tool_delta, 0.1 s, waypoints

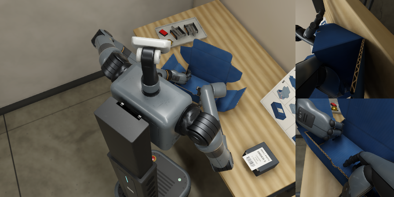R 228 1390 870, -36 92 -18, 20 27 94, 72, tips 16 -17 120, 28 98 125, 6 44 75, -13 40 67. L 164 1372 1040, 50 45 74, -82 -4 58, 0, tips 15 -36 123, 24 -51 125, 6 -49 124, -13 -47 121. Base. Camera 2219, -4 84 54, 100 5 0

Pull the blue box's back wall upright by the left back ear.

R491500515507498503482t501503502i500492501m500500500r500500500 L501501504501502500500t505476489i499515493m500508495r500503499 B500500500
